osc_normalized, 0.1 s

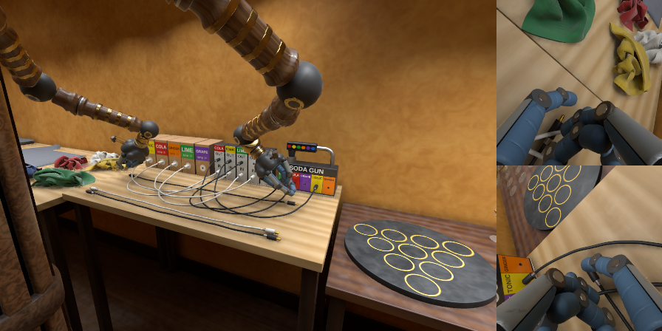R 662 -394 63, 3 -71 -70, -3 70 -71, 0, tips 0 24 144, 17 0 179, 0 -24 102, -18 -1 178. L 639 469 58, 3 71 -71, 2 71 71, 0, tips 0 -21 146, 18 0 179, 0 25 105, -18 0 179. Base. Camera -224 -607 429, 87 39 -29, 41 -91 1

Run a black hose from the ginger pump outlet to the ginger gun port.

[0.003, -0.030, -0.030, 0.000, 0.000, 0.000, 1.00, 0.000, 0.000, 0.000, 0.000, 0.000, 0.000, 0.000, 0.000, 0.000, 0.000, 0.000, 0.000, 0.003, 0.018, -0.055, 0.000, 0.000, 0.000, 1.00, 0.000, 0.000, 0.000, 0.000, 0.000, 0.000, 0.000, 0.000, 0.000, 0.000, 0.000, 0.000, 0.000, 0.000, 0.000]
